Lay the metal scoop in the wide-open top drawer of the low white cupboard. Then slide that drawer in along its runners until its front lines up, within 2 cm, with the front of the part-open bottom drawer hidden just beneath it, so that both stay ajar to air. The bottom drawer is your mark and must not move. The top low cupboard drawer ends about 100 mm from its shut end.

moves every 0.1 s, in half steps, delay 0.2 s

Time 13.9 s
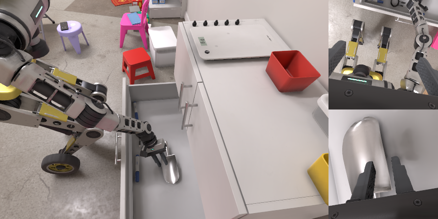C552 R506729344544577454411545490027e442630349 L455538410500600500512500401110e406513454

hold
hold
hold
R500498500
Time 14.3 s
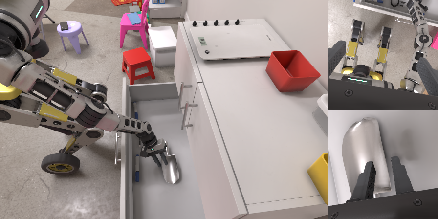C552 R506729344544578454411544490027e442630349 L455538410500600500512500401110e406513454

R498486502
R498472500
R500448498
R498428500500498502497
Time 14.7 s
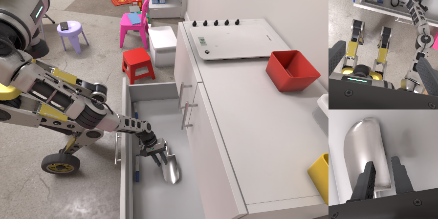C552 R505727344544578454411544490027e442629347 L455538410500600500512500401110e406513454

R496412506505486510500
R491406511507476520500
R485402515507470524500
R481404517509468526500
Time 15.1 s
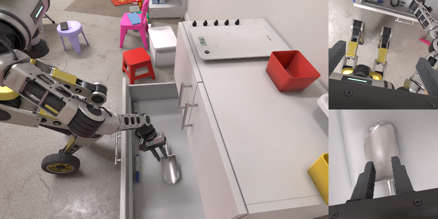C552 R504709345542582461409539483027e447613328 L455538410500600500512500401110e406513454

R469408518509466526500
R453416521509466526489
R429436522509468526500
R413456523510468528497
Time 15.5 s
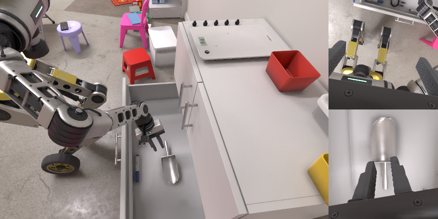C552 R499691349536590474410526465013e445601317 L455538410500600500512500401110e406513454

R401478521510466528500e472470463
R395492522509466526500
R393500522509466526500
R393504520509468526491
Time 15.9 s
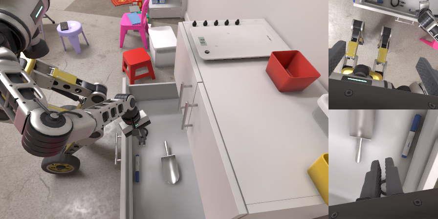C552 R477682354521597489419511443009e437591305 L455538410500600500512500401110e406513454

R395506520509468526500
R401510519507470524500
R427528514505478518500
R457546510503488512500
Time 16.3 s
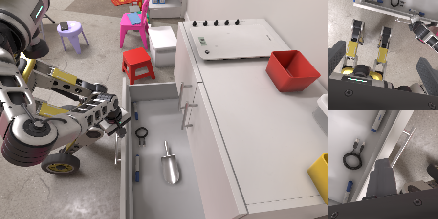C552 R454683358505600499434502425000e432591301 L454538410500600500512500401110e406513454

R484558507e519522519
R500558504502498502500
R508548502
R508534502
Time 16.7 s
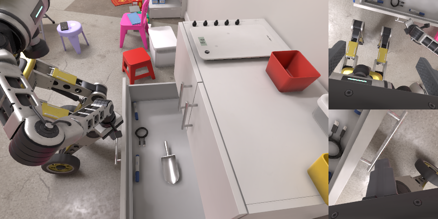C552 R449693360500600500438500422000e434595303 L454538410500600500512500401110e406513454

R506518500
hold
R500500500
hold
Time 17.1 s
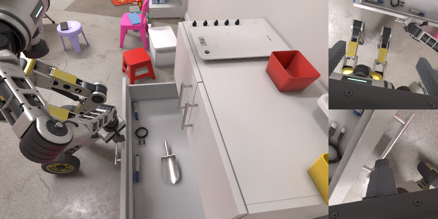C552 R450699360500600501438500421000e436598306 L455538410500600500512500401110e406513454

R500500500
R508500502
R516498501
R520498501498500498500
R518498501
R518498503
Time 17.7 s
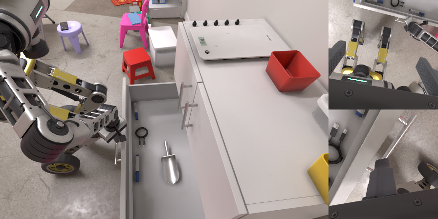C552 R452699360500600501438500421000e437598306 L455538410500600500512500401110e406513454

R518498503500502500500
R516498501
hold
hold
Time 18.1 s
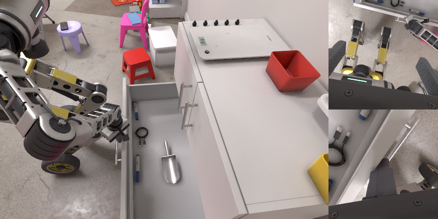C552 R454699360499600499438499422000e438598307 L454538410500600500512500401110e406513454

hold
hold
hold
hold
hold
hold
hold
hold
hold
hold
hold
hold
hold
hold
R516498501
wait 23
R516498501
hold
hold
hold
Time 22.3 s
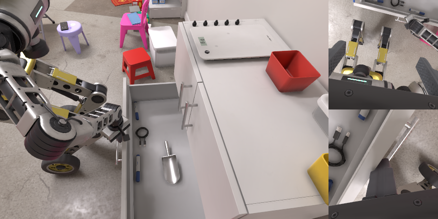C552 R455699360499600499437499422000e438598308 L454538410500600500512500401110e406513454

hold
hold
hold
hold
hold
hold
hold
hold
hold
hold
hold
hold
hold
hold
hold
hold
hold
R516498501
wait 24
R516498501
hold
hold
hold
hold
hold
hold
hold
hold
hold
hold
hold
hold
hold
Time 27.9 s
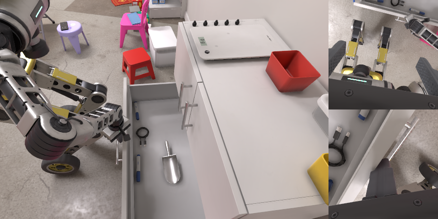C552 R455699360499600499437499422000e438598308 L454538410500600500512500401110e406513454

hold
hold
hold
hold
hold
hold
hold
hold
hold
hold
hold
hold
hold
R516498501
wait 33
R514498501
hold
hold
hold
hold
hold
R514498501
hold
hold
hold
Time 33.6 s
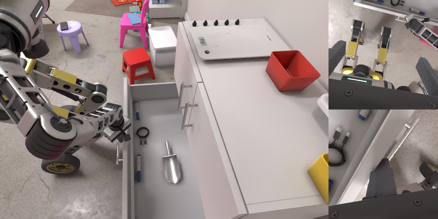C552 R456699360499600499437499422000e438598308 L454538410500600500512500401110e406513454

hold
hold
R514498501
hold
hold
hold
hold
hold
R514498501
hold
hold
hold
hold
hold
R514498501
hold
hold
hold
hold
hold
R514498501
hold
hold
hold
hold
hold
R514498501
hold
hold
hold
hold
hold
R514498501
hold
hold
hold
hold
hold
R516498501
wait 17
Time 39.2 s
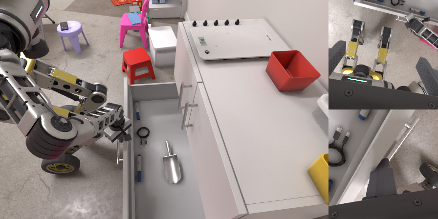C552 R456699360499600499437499422000e438598308 L454538410500600500512500401110e406513454

hold
hold
hold
hold
hold
hold
hold
hold
hold
R516498501
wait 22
R516498501
hold
hold
hold
hold
hold
hold
hold
hold
hold
hold
hold
hold
hold
hold
hold
hold
hold
hold
hold
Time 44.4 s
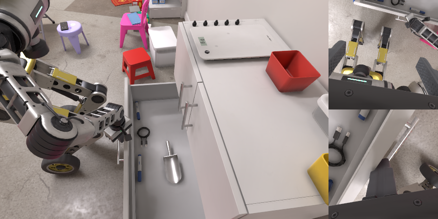C552 R457699360499600499437499422000e439598308 L454538410500600500512500401110e406513454

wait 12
R514498501
hold
hold
hold
hold
hold
R514498501
hold
hold
hold
hold
hold
R514498501
hold
hold
hold
hold
hold
R514498501
hold
hold
hold
hold
hold
R514498501
hold
hold
hold
hold
hold
R514498501
hold
hold
hold
hold
hold
R514498501
hold
hold
hold
hold
hold
R514498501
hold
hold
hold
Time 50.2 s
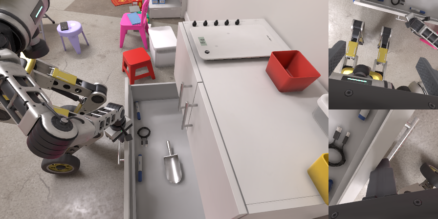C552 R457699360499600499437499422000e439598308 L454538410500600500512500401110e406513454

hold
hold
R514498501
hold
hold
hold
hold
hold
R514498501
hold
hold
hold
hold
hold
R514498501
hold
hold
hold
hold
hold
R514498501
hold
hold
hold
hold
hold
R514498501
hold
hold
hold
hold
hold
R514498501
hold
hold
hold
hold
hold
R514498501
hold
hold
hold
hold
hold
R516498501
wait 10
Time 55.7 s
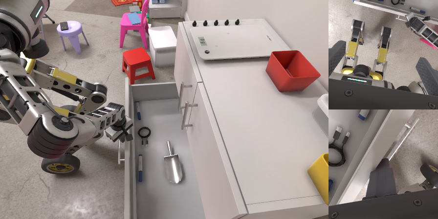C552 R458699361499600499437499422000e439598309 L454538410500600500512500401110e406513454

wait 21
R514498501
hold
hold
hold
hold
hold
hold
hold
hold
R514498501
hold
hold
hold
hold
hold
hold
hold
hold
hold
hold
hold
hold
hold
hold
R514498501
hold
hold
hold
hold
hold
hold
hold
hold
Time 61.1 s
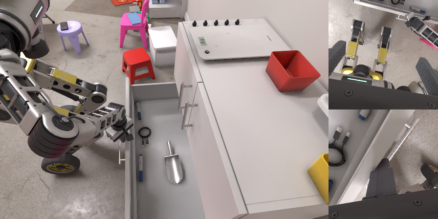C552 R458699361499600499437499422000e439598309 L454538410500600500512500401110e406513454

hold
hold
hold
hold
hold
hold
hold
hold
hold
hold
hold
hold
R514498501
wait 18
R514498501
hold
hold
hold
hold
hold
hold
hold
hold
hold
hold
hold
hold
hold
hold
hold
hold
hold
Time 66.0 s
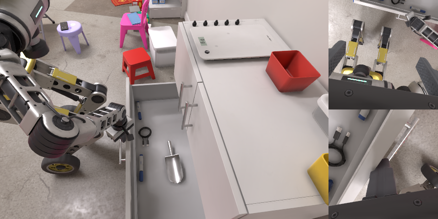C552 R459699361499600499437499422000e439598309 L454538410500600500512500401110e406513454

hold
R514498501
hold
hold
hold
hold
hold
hold
hold
hold
hold
hold
hold
hold
hold
hold
hold
hold
hold
hold
R514498501
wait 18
R514498501
hold
hold
hold
hold
hold
hold
hold
hold
hold
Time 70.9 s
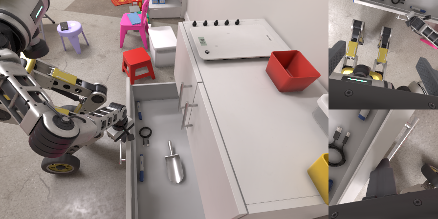C552 R459699361499600499437499422000e439598309 L454538410500600500512500401110e406513454

hold
hold
hold
hold
hold
hold
hold
hold
hold
R514498501
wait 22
R514498501
hold
hold
hold
hold
hold
hold
hold
hold
hold
hold
hold
hold
hold
hold
hold
hold
